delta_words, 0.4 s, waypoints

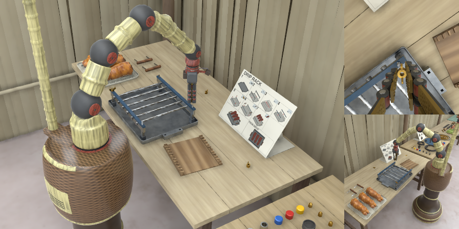R 104 1294 1946, 1 100 0, -7 0 -100, 15. Base. Camera 1462, 0 58 81, 100 0 0

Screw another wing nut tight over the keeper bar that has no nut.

R right 4 down 23 away 8 tipaway 0 close 6 B500500500
